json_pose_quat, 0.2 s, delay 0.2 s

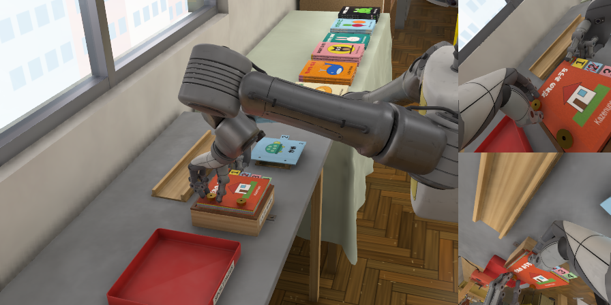R 625 -137 69, 0 100 -4, 0 -4 -100, 0, tips 18 46 133, 18 58 135, 7 49 68, -11 47 60. L 602 17 88, 0 2 -100, -95 32 1, 32, tips 15 -27 134, 25 -75 135, 7 -75 135, -11 -44 71. Base. Camera 138 1069 816, 32 -82 -47, -94 -34 -5
{"right": {"position": [0.625, -0.137, 0.069], "rotation": [0.692, -0.722, 0.000, 0.002], "gripper": 0.000, "thumb": [0.018, 0.046, 0.133], "index": [0.018, 0.058, 0.135], "middle": [0.007, 0.049, 0.068], "ring": [-0.011, 0.047, 0.060]}, "left": {"position": [0.602, 0.017, 0.088], "rotation": [0.003, -0.581, 0.814, 0.008], "gripper": 0.032, "thumb": [0.015, -0.027, 0.134], "index": [0.025, -0.075, 0.135], "middle": [0.007, -0.075, 0.135], "ring": [-0.011, -0.044, 0.071]}, "base": [0.000, 0.000, 0.000]}

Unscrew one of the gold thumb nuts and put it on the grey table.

{"right": {"thumb": [0.021, 0.080, 0.114], "index": [0.026, 0.022, 0.113], "middle": [0.007, 0.048, 0.068]}, "left": {"position": [0.604, 0.017, 0.087], "rotation": [0.001, -0.454, 0.891, 0.001], "gripper": 0.016, "thumb": [0.016, -0.035, 0.134], "index": [0.026, -0.066, 0.135], "middle": [0.007, -0.066, 0.135], "ring": [-0.011, -0.044, 0.072]}}
